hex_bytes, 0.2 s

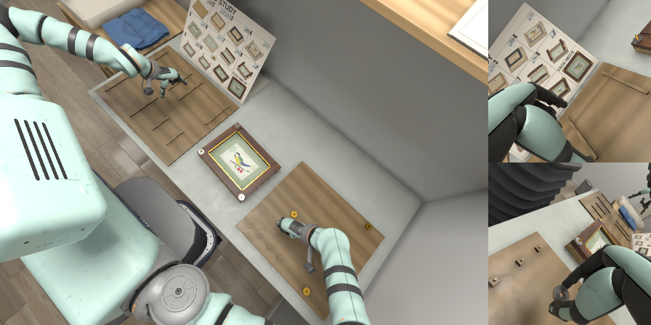R 198 781 61, 0 100 -1, -76 0 65, 11, tips 13 22 105, 13 55 106, 6 36 58. L -196 711 546, 0 100 0, -80 0 -60, 60, tips 13 10 103, 13 -89 104, 5 -36 62. Base. Camera 871, 8 93 35, 100 -8 0

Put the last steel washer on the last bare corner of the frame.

63D9907FE7E4803826E468008008008008008007F47FE8087FF7FC8028008008003FC800800800800800800800800800800800800
